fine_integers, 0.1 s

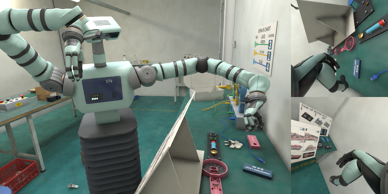R 431 -52 414, 0 -1 -100, 99 -15 0, 35, tips 12 15 104, 18 63 106, 4 63 105. L 470 585 139, 45 13 -88, -29 96 -1, 13, tips 14 -21 91, 14 -57 92, 5 -37 62. Base. Camera 1010 44 485, -95 18 -27, 21 98 -7
43079,-5223,41441,23745,20510,-124,3531,1229,1500,10427,1798,6277,10556,374,6305,10518,47038,58536,13949,-3871,26253,850,1328,1438,-2113,9074,1416,-5733,9167,550,-3669,6207,0,0,0

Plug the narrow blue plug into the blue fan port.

43101,-5246,41397,23755,20513,-148,3525,1248,1476,10390,1795,6236,10558,377,6308,10514,48058,60374,8929,-3912,26215,985,1334,1477,-2034,9075,1413,-5771,9159,550,-3671,6219,8,-21,-7
